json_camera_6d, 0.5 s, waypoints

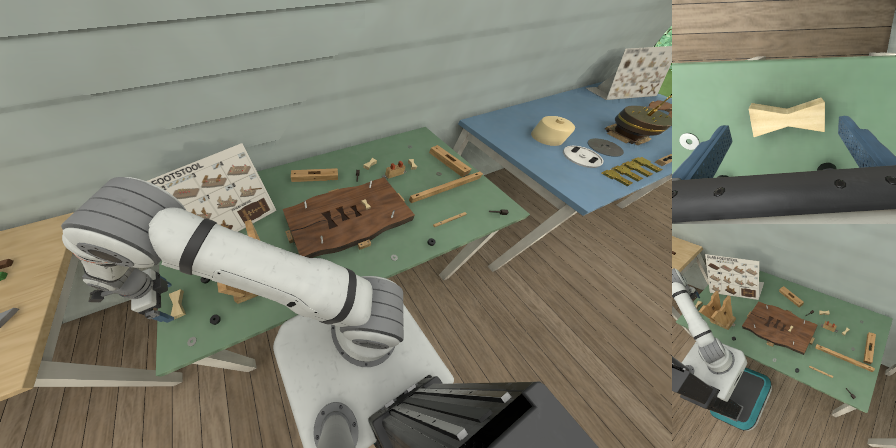R -534 244 709, -1 58 81, -45 -73 52, 108. Base. Camera 777, 0 -59 -81
{"arm": {"position": [-0.534, 0.244, 0.709], "rotation": [-0.895, 0.358, -0.265, -0.445, -0.728, 0.521], "gripper": 0.108}, "base": [0.000, 0.000, 0.000]}

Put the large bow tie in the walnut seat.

{"arm": {"position": [-0.533, 0.260, 0.739], "rotation": [-0.895, 0.359, -0.264, -0.445, -0.728, 0.521], "gripper": 0.108}, "base": [0.000, 0.000, 0.000]}
